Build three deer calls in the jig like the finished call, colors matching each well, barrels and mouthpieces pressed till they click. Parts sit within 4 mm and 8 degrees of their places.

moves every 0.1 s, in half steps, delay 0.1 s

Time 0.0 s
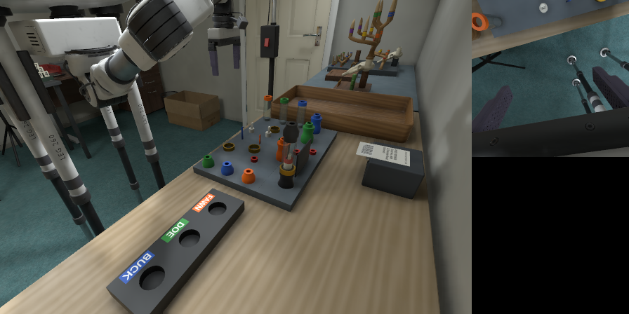C533 R488544452500600500445500417110e465506366

hold
R513496496
R533490492500500500460
R557496486500500500460
R580508479500498500460
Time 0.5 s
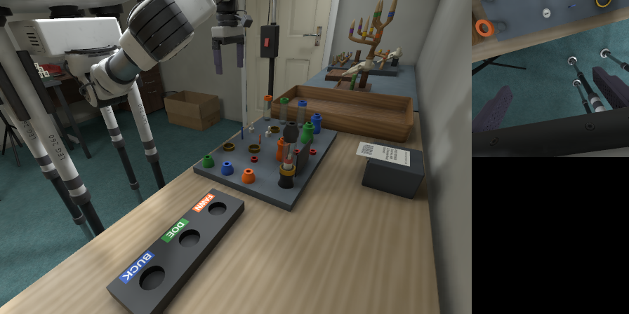C533 R493542451500600500445500417110e465506367

R592520473500498500460
R596526472500498500460
R598528474499500499474
R596530475499500499500
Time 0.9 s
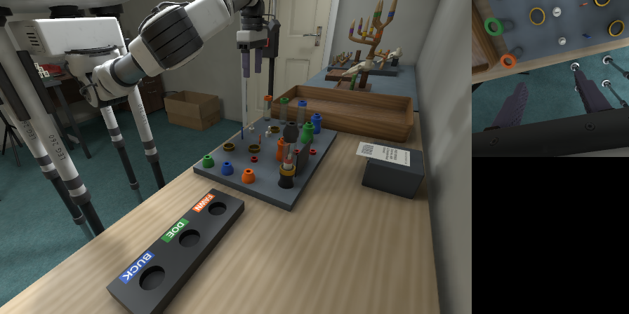C533 R512547445499600500446500416057e469511368

R596532475500498497500
R598532474
R598532474
R597534477
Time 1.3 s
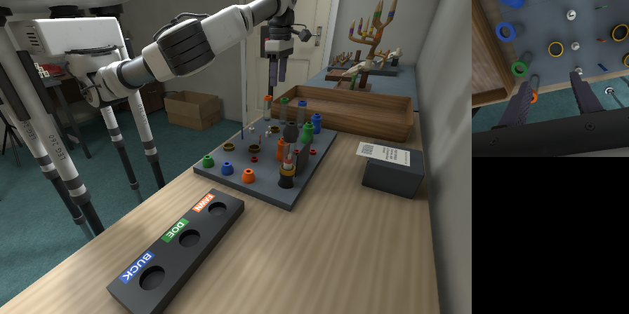C533 R533553440500600500446500416052e474516373

R597536477499498499500
R596538475
R589544476
R583550479501498499500
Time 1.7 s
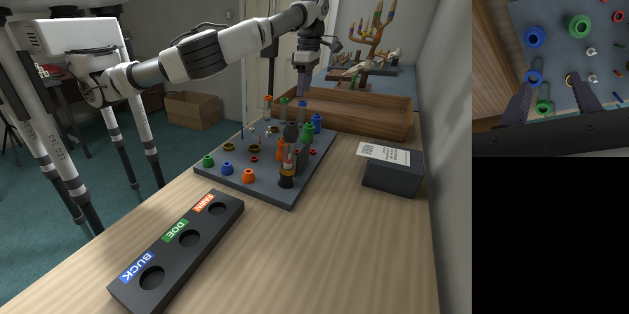C533 R553561435499600500447499415052e480521383

R564550485
R536548492
R516532497
hold
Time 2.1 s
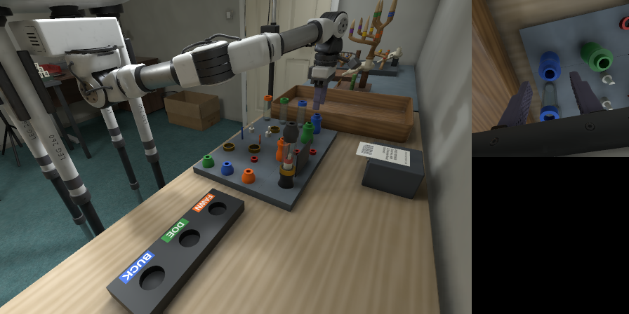C533 R565572433499600500448500415052e485526392

hold
hold
R500500500
hold
R499518501
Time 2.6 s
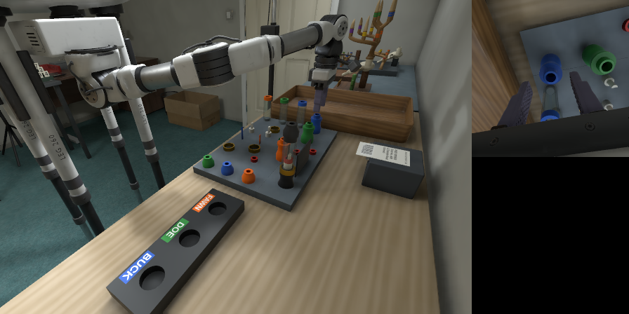C533 R565572433500600500448500415052e485527392

R497544503
R499556501
R499554501
R500536500
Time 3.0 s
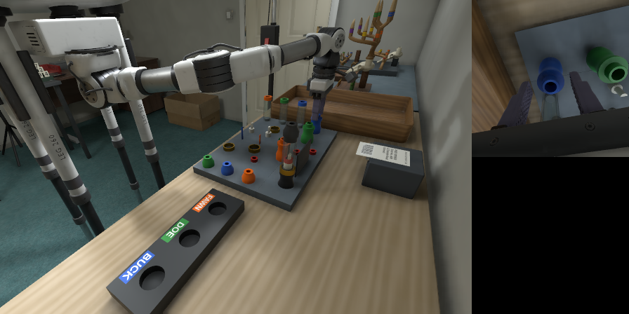C533 R565581433500600500448500415052e485531390

R499516499
hold
R500498500500500500478
R500500500
R500502500
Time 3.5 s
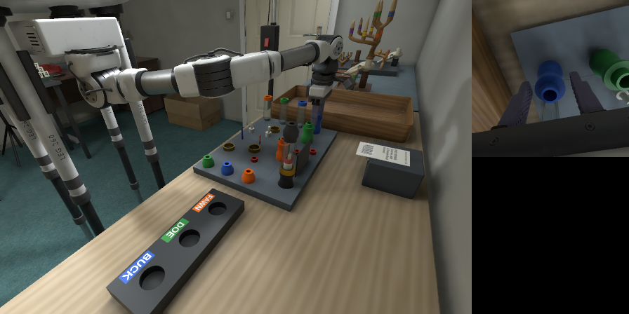C533 R564584433500600500448500415052e485533389

hold
hold
hold
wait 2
R499470499499500499490
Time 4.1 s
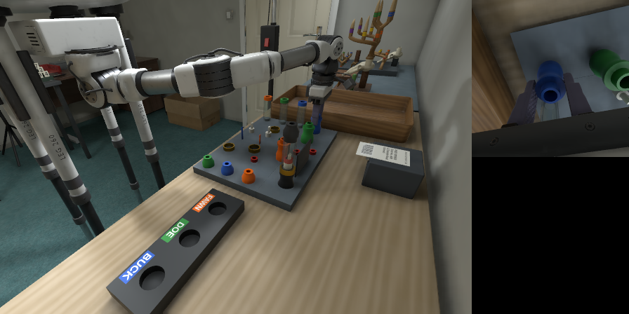C533 R564585433500600500448500415036e485533389

R493438493
R479414476500500500500
R465412459
R452424438
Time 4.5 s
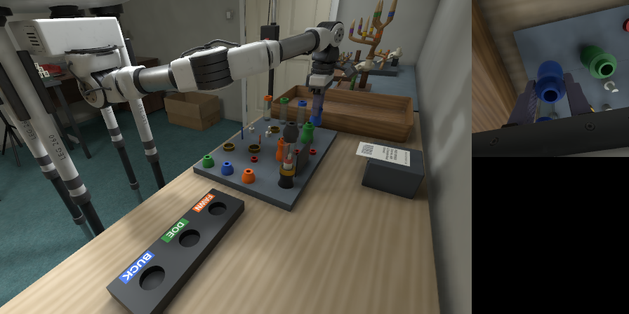C533 R562574431500600500448500415036e483528387

R441442426
R433460417
R429474413
R428486411
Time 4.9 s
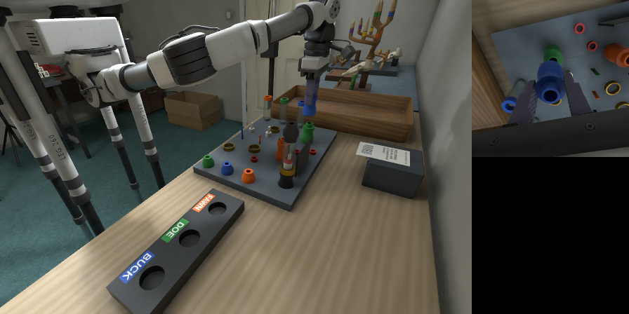C533 R551560415501600500448500415036e474521370

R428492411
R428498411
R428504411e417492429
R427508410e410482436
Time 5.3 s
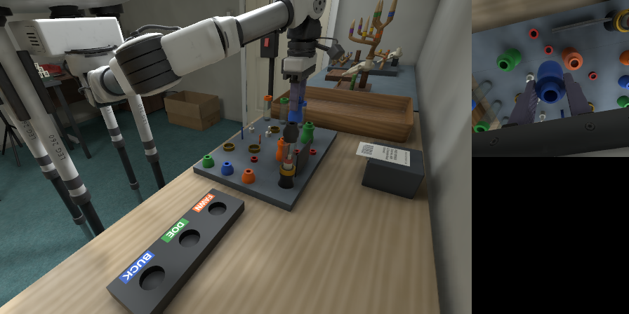C533 R536558396501600500448500415036e458520352

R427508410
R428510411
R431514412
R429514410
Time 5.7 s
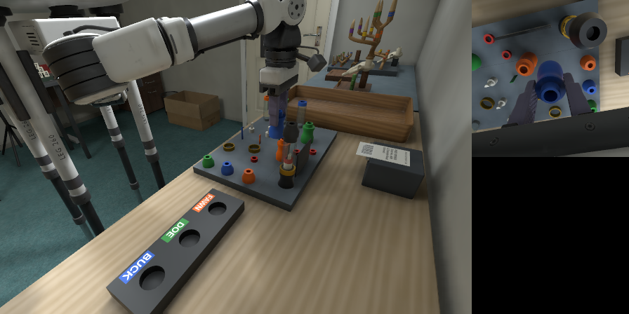C533 R520560377501600500448500415036e439519339

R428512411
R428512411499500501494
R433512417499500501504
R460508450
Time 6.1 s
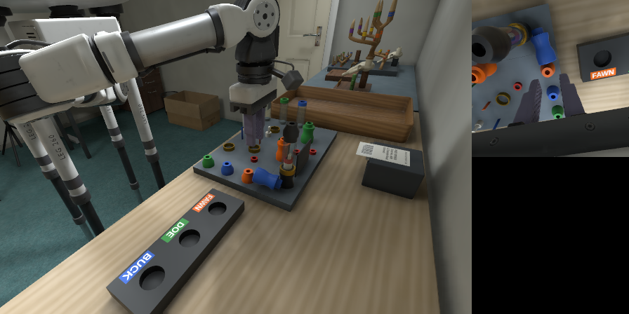C533 R505563357500600500448500415026e420522331

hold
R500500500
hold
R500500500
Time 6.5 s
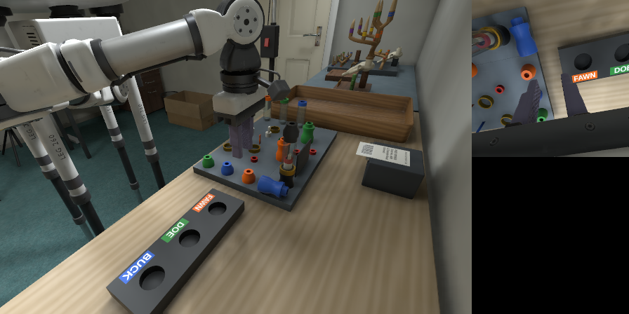C533 R500564351500600500448500415030e414523329

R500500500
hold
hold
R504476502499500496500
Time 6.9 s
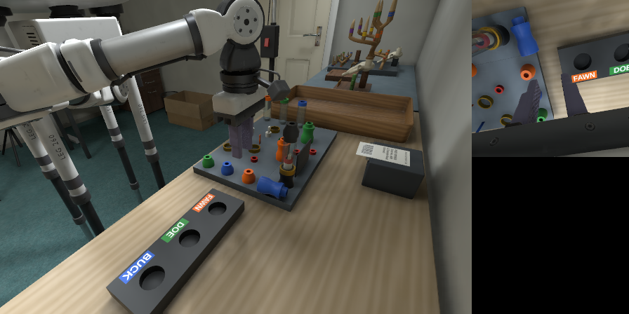C533 R500564351500600499448500415030e414523329

R510454502495498491521
R517448504490498482500
R524456505484498477500
R527464506484496474500
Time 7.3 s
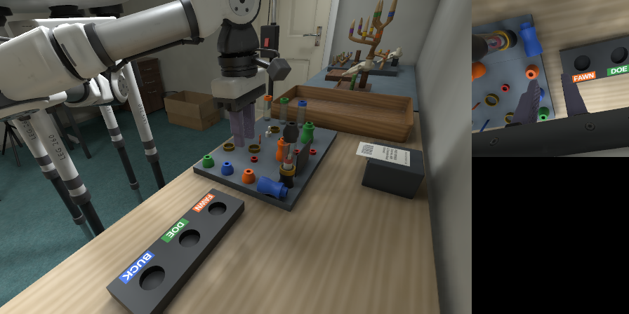C533 R502556351507600496448500414034e413520330

R529472506483496472500
R529478506484496471500
R527480506484496471500
R524486505486498475500
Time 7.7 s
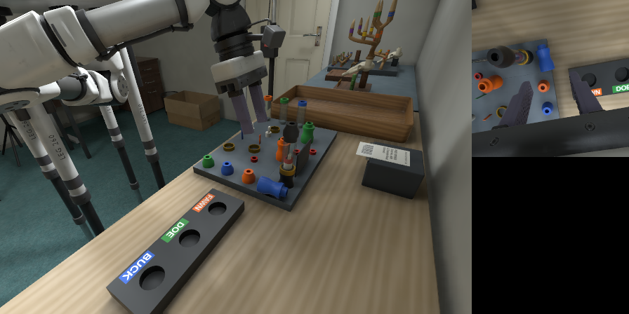C533 R508550353527595484451500413051e410518330

R521494505487498480500
R515510502492498485500
R508522500496498490500
R504518502
